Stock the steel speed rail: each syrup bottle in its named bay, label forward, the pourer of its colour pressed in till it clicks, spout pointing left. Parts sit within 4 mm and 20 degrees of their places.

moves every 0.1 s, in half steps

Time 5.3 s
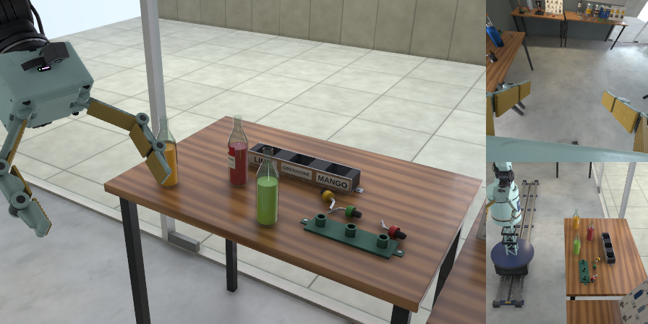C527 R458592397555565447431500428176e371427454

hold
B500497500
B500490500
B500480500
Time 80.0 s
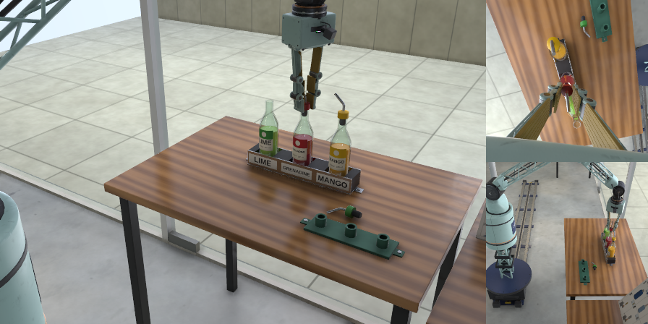C527 R545628589500600500419500441028e473480520

R500510500500472500500
R500516500
R500520500
R500524500
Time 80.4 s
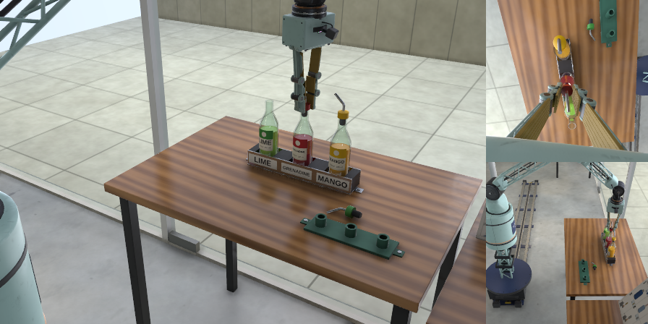C527 R545628589501600500424501435028e473480520

hold
hold
R498516500
R498508500
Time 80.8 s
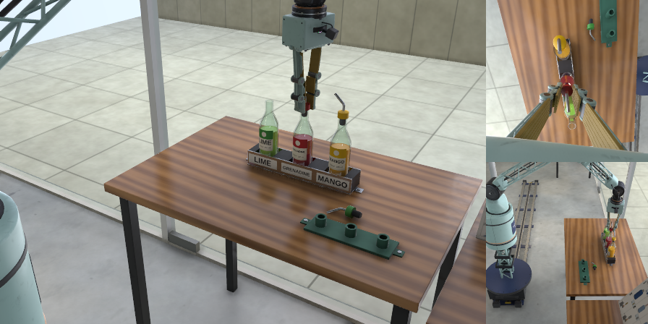C527 R545628589501600500424501435028e473481520

R500500502
R500492502
R500490500
R500488500
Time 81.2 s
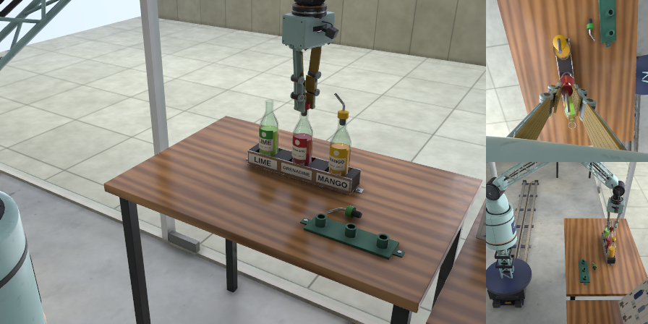C527 R545627589500600500424500435028e473480520

R500490500
hold
R500494500
hold
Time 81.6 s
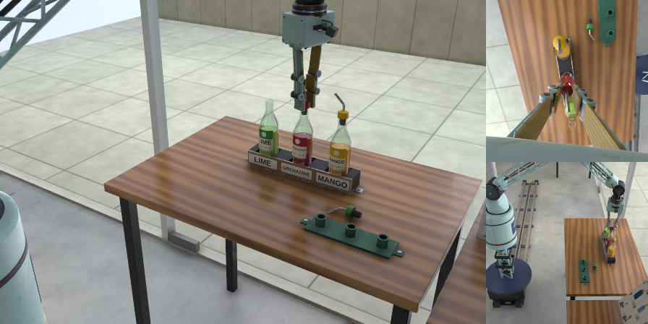C527 R545627589500600500424500435028e473480519

R500492500
hold
hold
hold
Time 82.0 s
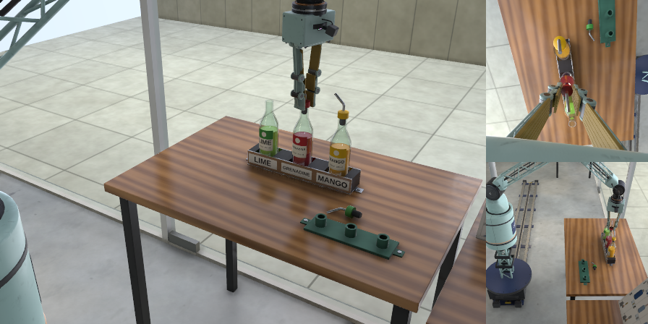C527 R545626589500600500424500435028e472480519

hold
R500502500
R500506500
R500506500
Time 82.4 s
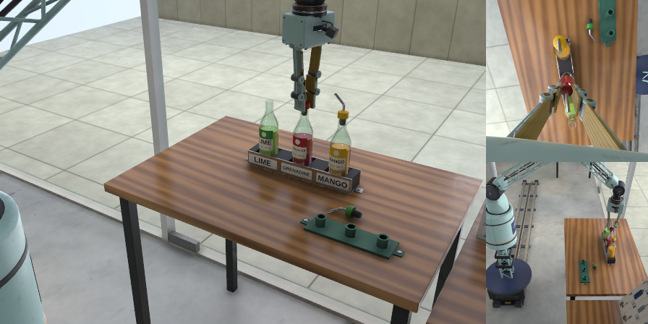C527 R545628589500600500424500435028e473480520

R500506500500500500522
R500504500
hold
hold
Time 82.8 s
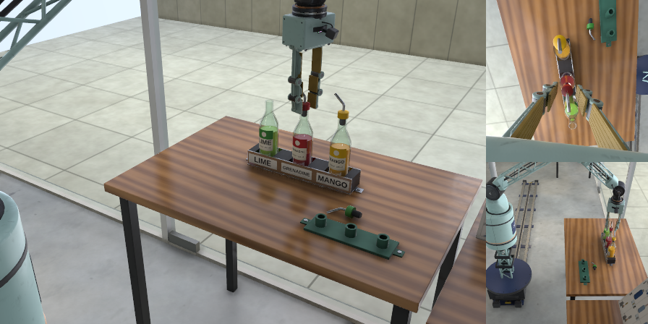C527 R545628589500600500424500435050e473481520

R498500498
R500492500
R500476498
R500452494496498496500
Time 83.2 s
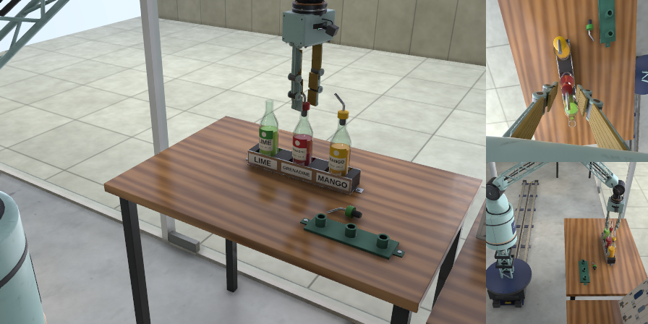C527 R545625589501600500424500435050e472479519

R499434488493498491500
R500436476485496483500
R501456462478494476496
R502486450472492472500
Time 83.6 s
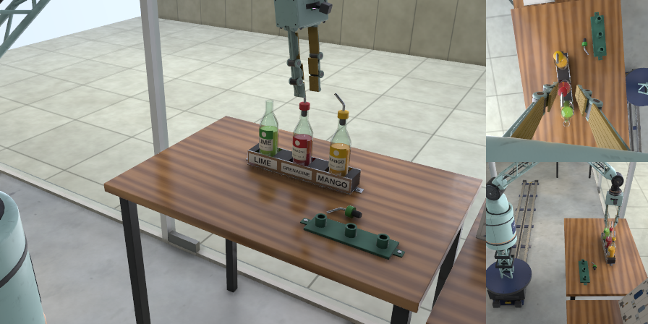C527 R545614583514599490426504432046e465471518

R505510440470494471500
R507540434470494471500
R510560429470492471500
R514576427472492476500
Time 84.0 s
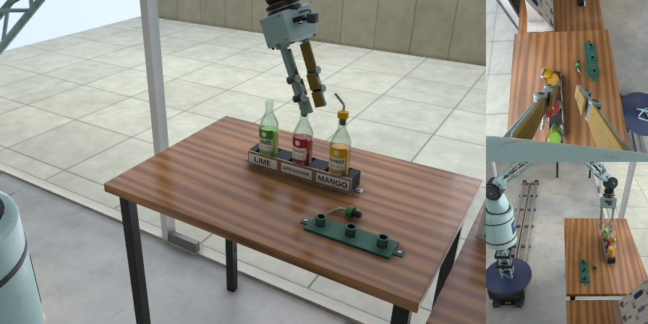C527 R547622568533591474431504428046e460470521

R518582431476494478500
R524586434479496482500
R523588436481496484500
R527590438483496487500
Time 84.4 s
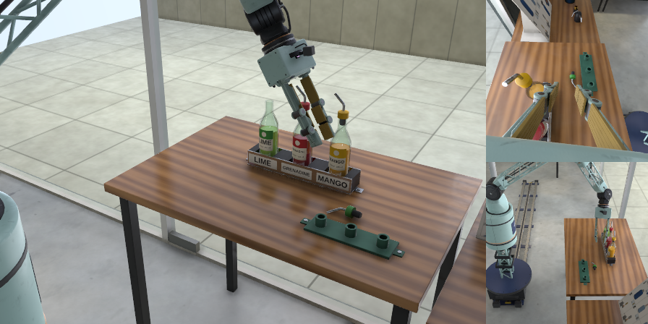C527 R553640555544582464434502425046e464479527

R527592440487498489500
R527588444489498493500
R526580450493498493500
R523566460494498496500
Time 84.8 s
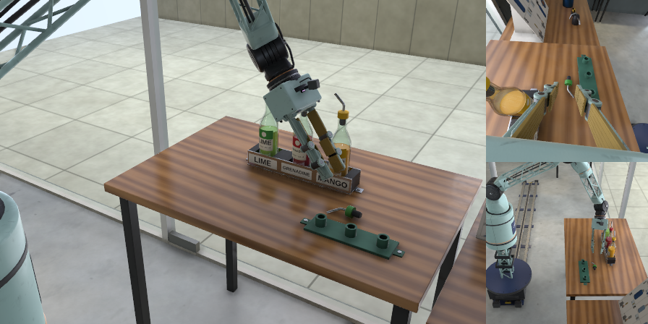C527 R558657544548578459434500425046e473492531

R519552467
R514534479
R509520489
R504508494
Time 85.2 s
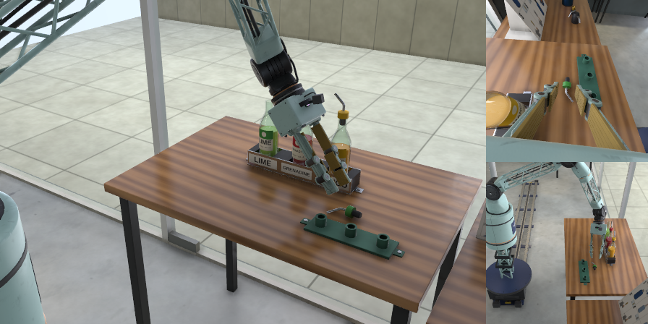C527 R561664540548577458435500424046e477498531

hold
R500502498500500498500
hold
hold
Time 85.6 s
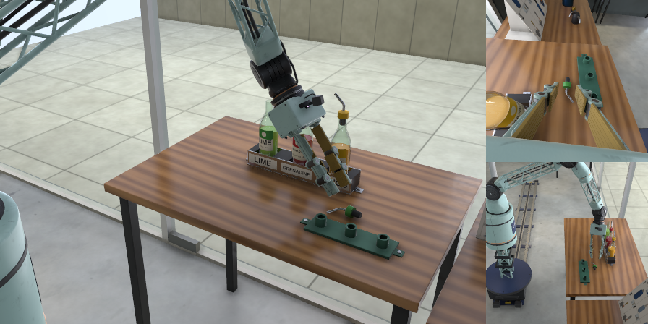C527 R561664540549577458435500424046e477498531

hold
R506510495
R515524487
R528544474500498500500
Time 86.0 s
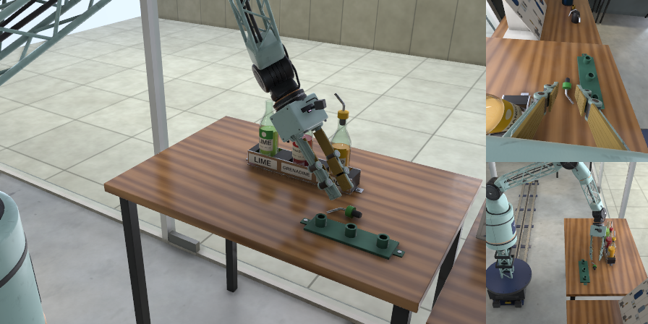C527 R563668538549577458435500424046e479500531

R535556469
R530550472
R522536482
R513516489
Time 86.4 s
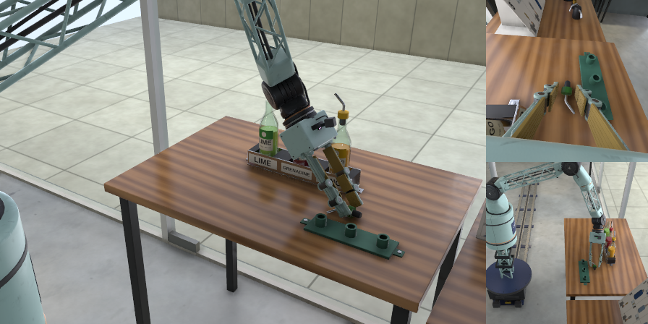C527 R569677533549577458435500424046e486508529

R506510495
R502504498
hold
hold
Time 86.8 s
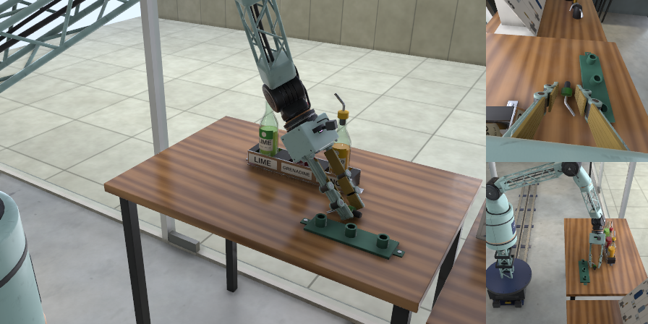C527 R570678532549577459435500424046e487509529

R500500500500500500474
hold
hold
hold
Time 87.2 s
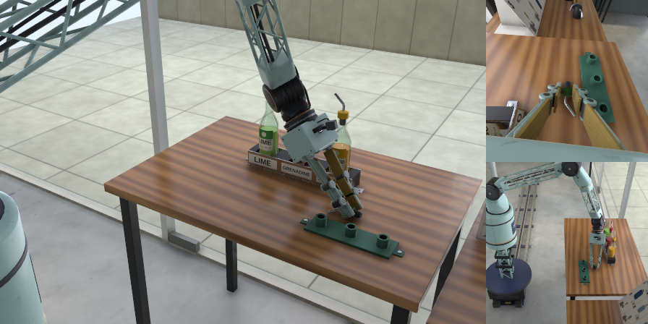C527 R570678532549577459435500424029e487509529

hold
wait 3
R500492500
R500478502
R498450506506502500500
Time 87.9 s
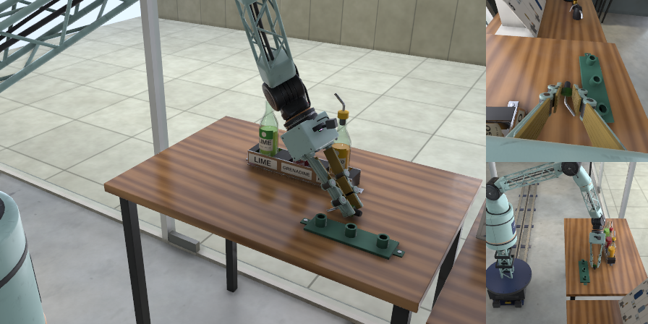C527 R570676532549576459435501424029e486508528

R493424511512504499500
R484404519522506498500
R478400526530510499500
R471406534534512499500
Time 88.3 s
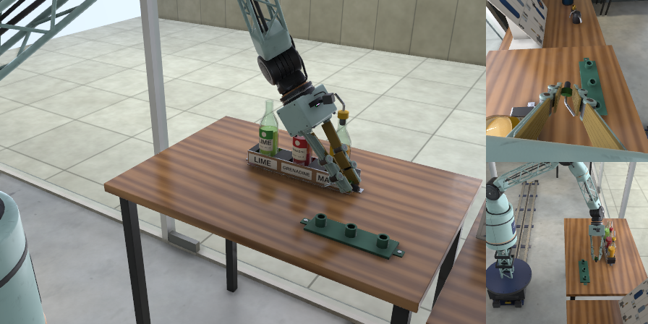C527 R567657536551580468433514427028e479489521

R467418537536512501500
R462428543538512503500
R460434547540512505500
R460438551540512505500
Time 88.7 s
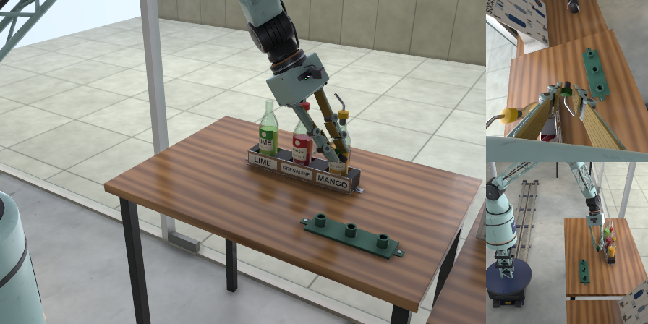C527 R559641545549586486427532439029e469470512

R458442551540512507500
R457444553538512507500
R457446557539510509500
R457450559539510509500
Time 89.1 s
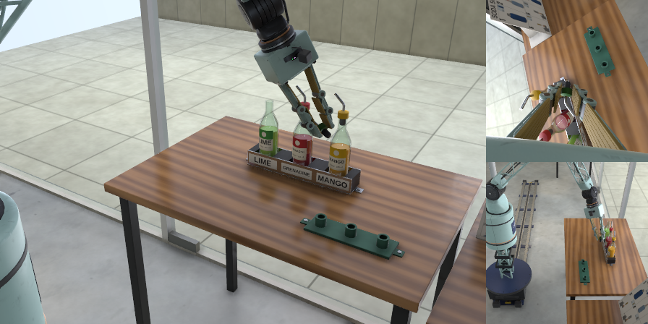C527 R550629556546589506421543457029e461458505

R459450557539510509500
R457452559539510511500
R457452559539510513500
R457454559539510513500
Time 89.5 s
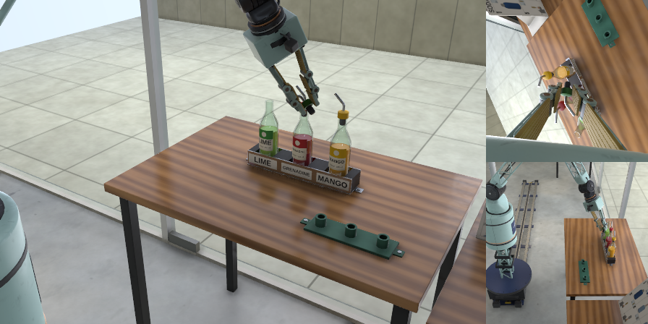C527 R542618568542587525415547476029e454450499

R457460555539510513500
R457462555539510515500
R459468555539510515500
R459476553537510517500
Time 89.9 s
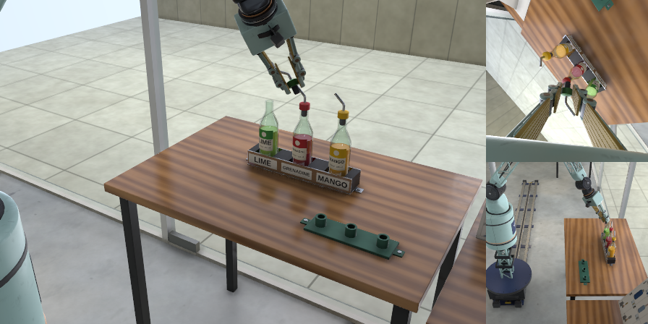C527 R533609580537582544410542496029e450445495

R465476553537508517500
R466490549537508519500
R470500550536508521500
R474512546534508523500
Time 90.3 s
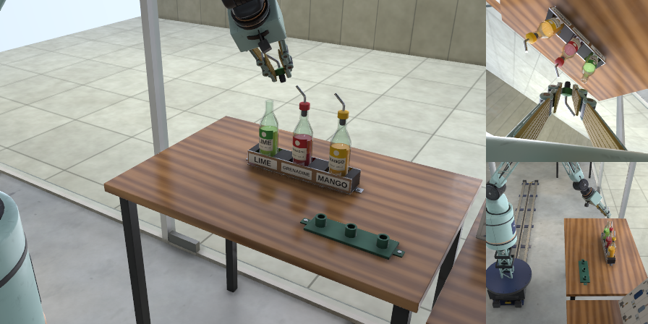C527 R526606590531574560405530512029e451446495

R476524542532508525500
R479540536530508527500
R483552531528506524500
R488558521522504520500
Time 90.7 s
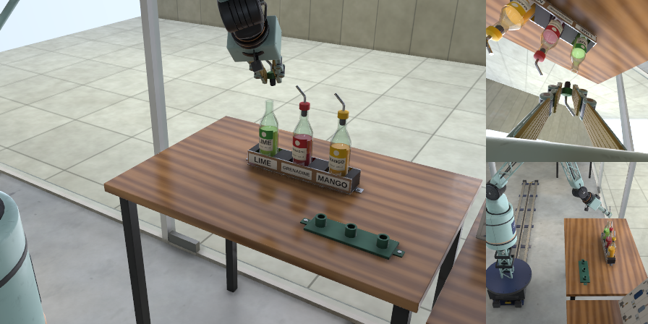C527 R521613598523566572403509523029e459454500

R493556513517504515500
R495544508509502509500
R498526504
R498512500
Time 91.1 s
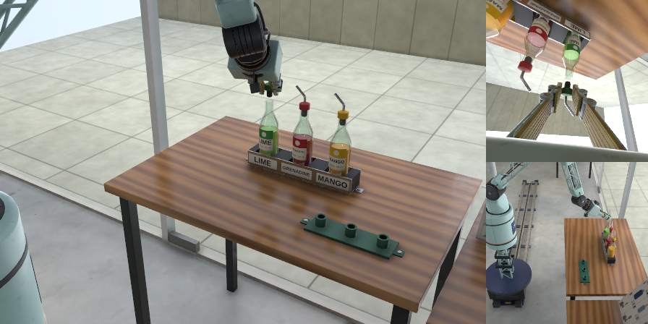C527 R520621600520561577403500525029e466462504

hold
hold
hold
R500502498500504502500
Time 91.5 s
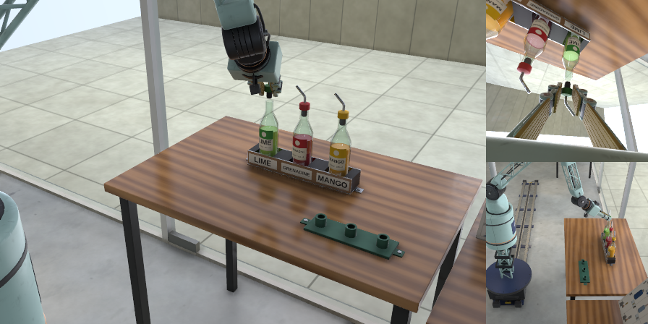C527 R520622600520562576403501525029e467462505

R500506496498506502500
R500512496
R500518498
R500524500
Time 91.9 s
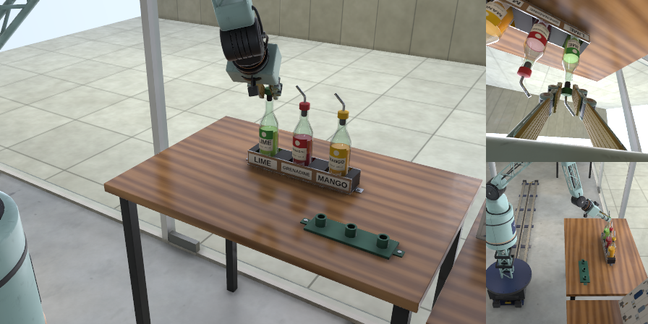C527 R520624600521562575404500527029e467463506

R500524500
R498530498
R500530502
hold
